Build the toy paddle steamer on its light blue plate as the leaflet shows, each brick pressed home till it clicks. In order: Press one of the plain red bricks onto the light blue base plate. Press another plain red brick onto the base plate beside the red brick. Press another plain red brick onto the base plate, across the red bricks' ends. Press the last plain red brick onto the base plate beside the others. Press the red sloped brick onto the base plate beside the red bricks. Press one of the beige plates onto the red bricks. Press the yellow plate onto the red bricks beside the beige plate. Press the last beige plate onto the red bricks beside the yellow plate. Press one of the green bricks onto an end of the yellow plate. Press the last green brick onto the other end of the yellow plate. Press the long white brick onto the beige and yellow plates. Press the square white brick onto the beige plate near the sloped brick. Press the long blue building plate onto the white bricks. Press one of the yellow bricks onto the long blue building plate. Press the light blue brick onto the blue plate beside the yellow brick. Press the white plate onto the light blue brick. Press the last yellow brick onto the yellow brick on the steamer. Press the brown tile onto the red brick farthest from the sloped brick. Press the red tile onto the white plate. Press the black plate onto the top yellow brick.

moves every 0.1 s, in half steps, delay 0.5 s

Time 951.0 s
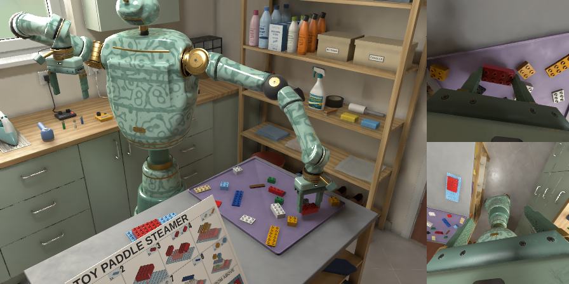C528 R377604536500600500406500535110e326553587 L578699506501600500403501476063e556600560

L368500491500538500500
L366498491500538500500e478528466
L368500491500538500500
L366498489500538502500
L366500491500538502500
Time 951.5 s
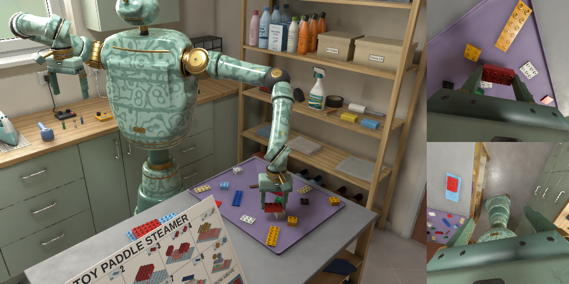C528 R377604536500600500406500535110e326553587 L547698504500600500400500507063e556599560

L370500491500538500500
L366500491500540500500
L366498491500538500500
L370498491500536500500e423536445
L370500491500536500500e417532447
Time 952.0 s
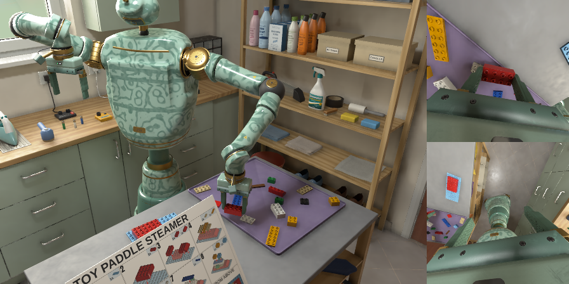C528 R377604536500600500406500535110e326553587 L513698501500600500408500540063e550607551

L384506493500532500500e418530455
L408514493498526500500
L438526493498518502500
L468538494
L490536498500502502500
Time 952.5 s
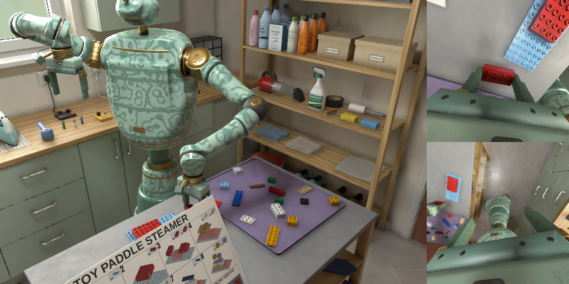C528 R377604536500600500406500535110e326553587 L475698498500600500430500571063e528621535

L498520500
L500506500
hold
hold
hold
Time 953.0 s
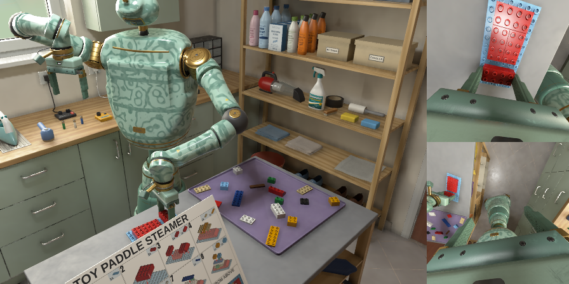C528 R377604536500600500406500535110e326553587 L457705496500600500443500582063e515627530

L496502500500500498500
L492504498
hold
L498500500
hold
hold
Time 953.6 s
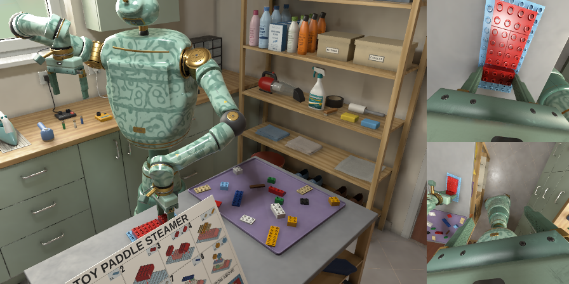C528 R377604536500600500406500535110e326553587 L457707496499600500443499582063e515628531

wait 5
L500504500
L500508502
L500510502
L500512502
L500516502
L500522502
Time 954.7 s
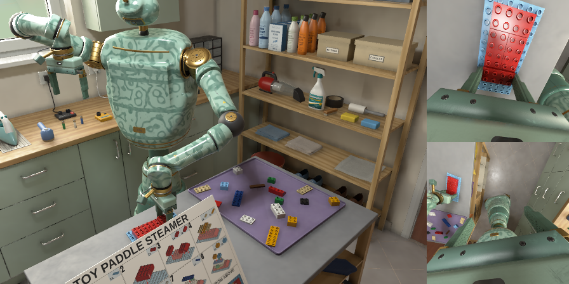C528 R377604536500600500406500535110e326553587 L456707496500600500443500582063e514628530

L500526502
L500528502
L500526502
hold
hold
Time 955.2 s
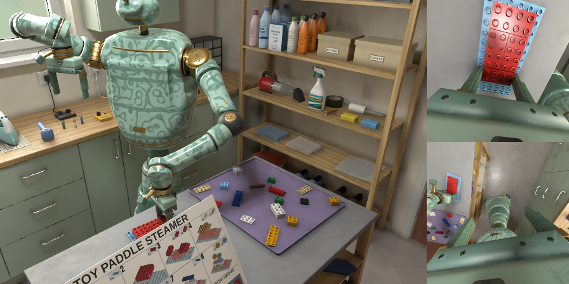C528 R377604537500600500406500535110e326553587 L456708496500600500443500582063e513629530

hold
L502512502
L502502502502500500510
L502500502502500500507
hold
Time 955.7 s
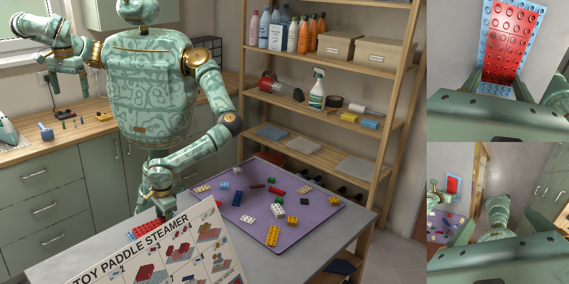C528 R377604537500600500406500535110e326553587 L456709496500600500443501582063e513629531

L500498504500500500500
hold
hold
hold
L500476500
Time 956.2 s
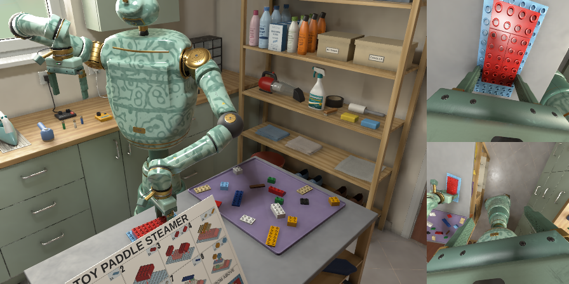C528 R377604536500600500406500535110e326553587 L456710496500600500443500582070e513629530

L506454504
L536450516500498500500
L570462531500494500508
L596478543500492500500
L609492551500492500500
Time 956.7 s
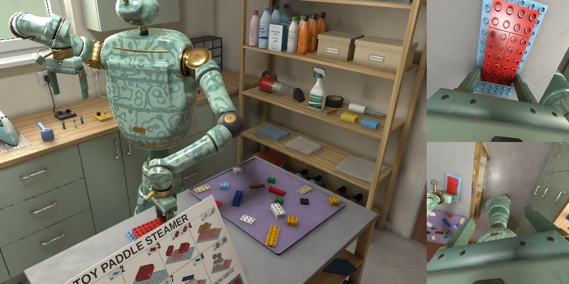C528 R377604536500600500406500535110e326553587 L456709496501600500443500582070e513629531

L615498553502490500500
L615498553502490500500
L615500553500490500500
L611500553500492500500
L613500553502492500500
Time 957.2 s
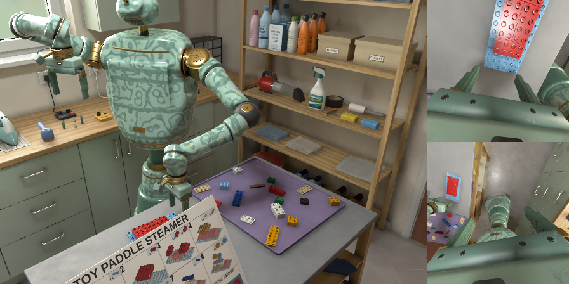C528 R377604536500600500406500535110e326553587 L471700503500600500440501580078e527622535

L613498553502490500500
L611498551500490500500
L613498553500490500500
L613498553500492500500
L613498551500492500500
